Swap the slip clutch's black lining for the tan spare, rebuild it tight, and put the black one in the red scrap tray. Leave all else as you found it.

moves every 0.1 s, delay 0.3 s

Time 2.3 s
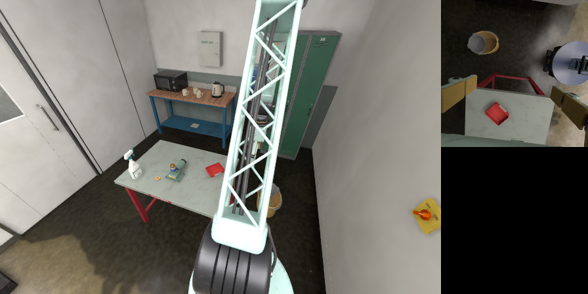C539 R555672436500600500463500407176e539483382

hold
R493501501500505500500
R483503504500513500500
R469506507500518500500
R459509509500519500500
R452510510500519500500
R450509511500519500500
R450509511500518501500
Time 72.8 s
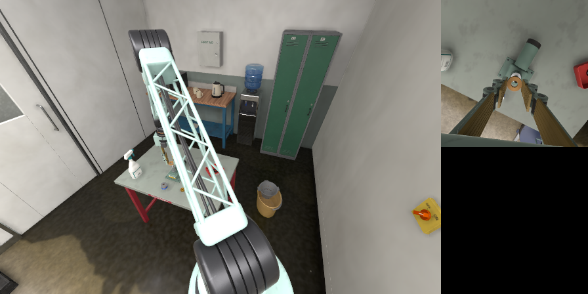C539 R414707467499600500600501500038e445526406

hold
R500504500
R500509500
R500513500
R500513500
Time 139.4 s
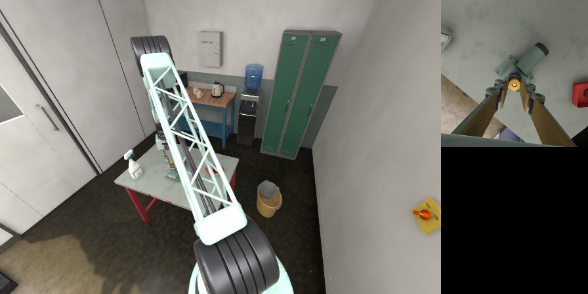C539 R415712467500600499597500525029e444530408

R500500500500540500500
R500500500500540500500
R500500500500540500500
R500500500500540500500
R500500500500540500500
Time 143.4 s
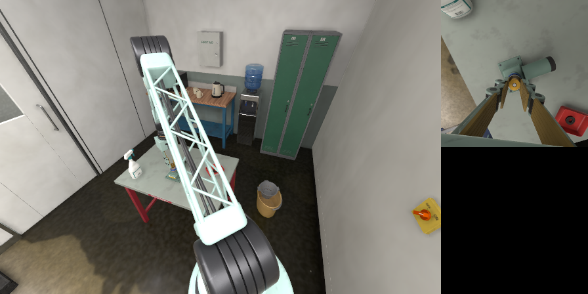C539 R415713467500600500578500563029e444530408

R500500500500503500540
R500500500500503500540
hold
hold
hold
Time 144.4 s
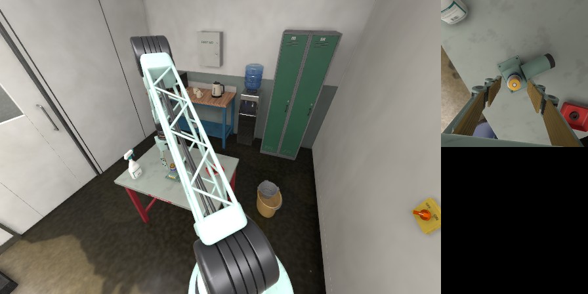C539 R415712467500600500581500559070e444530408

R500462500
R500476500
R500490501
hold
hold
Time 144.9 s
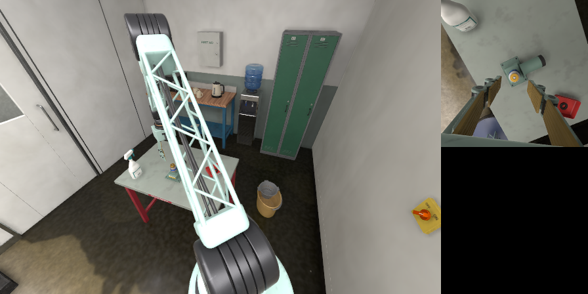C539 R415691467500600501581500559070e448515401

hold
hold
hold
hold
hold
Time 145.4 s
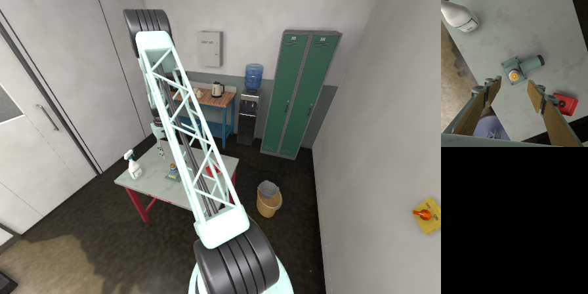C539 R415689467500600500581500559070e449514400

hold
hold
hold
hold
hold
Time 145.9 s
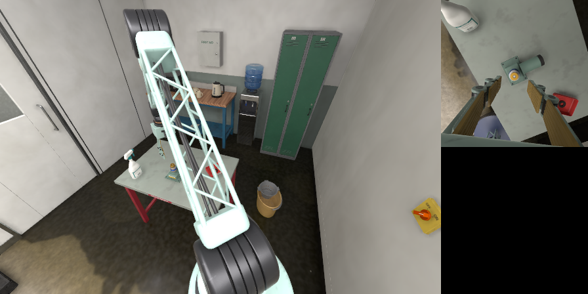C539 R415689467500600500581500559070e449514400

hold
hold
hold
hold
hold
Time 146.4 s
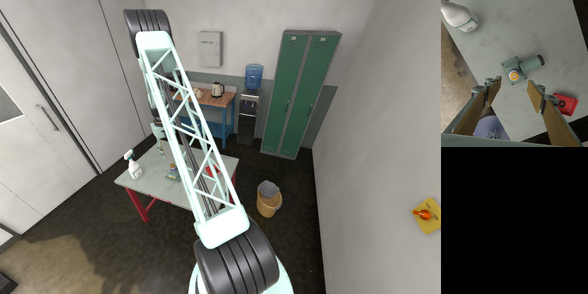C539 R415689467500600500581500559070e449514400

done
